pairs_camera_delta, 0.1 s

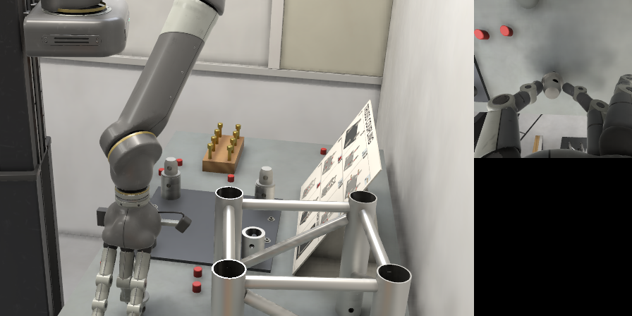R -188 233 1192, -4 91 41, -15 40 -90, 37, tips 0 -31 176, 30 122 160, 0 29 178, -30 122 160. Base. Camera 775, 4 -91 -41

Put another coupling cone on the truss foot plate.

position x=+0 y=+1 z=+0 rotation rx=-0.1 ry=+0.0 rz=-0.1 grip=-10 thumb thumb_x=+0 thumb_y=+3 thumb_z=-1 index index_x=+0 index_y=+3 index_z=-3 middle middle_x=+0 middle_y=-5 middle_z=-1 ring ring_x=+0 ring_y=+3 ring_z=-3 | base forward=+0 left=+0 turn_left=+0.0
